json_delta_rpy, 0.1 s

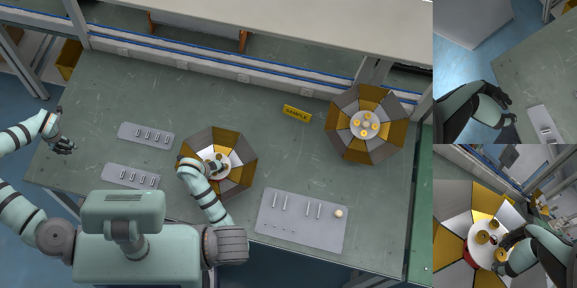R 375 -190 111, 0 0 -100, 48 -88 0, 27, tips 11 18 104, 20 58 105, 6 58 105. L 429 322 217, -1 -60 -80, 15 -80 59, 16, tips 13 -25 105, 20 -54 105, 6 -54 106. Base. Camera -234 -222 1718, 41 1 -91, 0 -100 -1

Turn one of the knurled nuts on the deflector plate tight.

{"right": {"rotation": {"roll": 0.0, "pitch": 0.0, "yaw": 1.2}, "grip": 0.35, "index": {"index_x": 0.0, "index_y": 1.2, "index_z": 0.1}}, "left": {"grip": 0.21}}
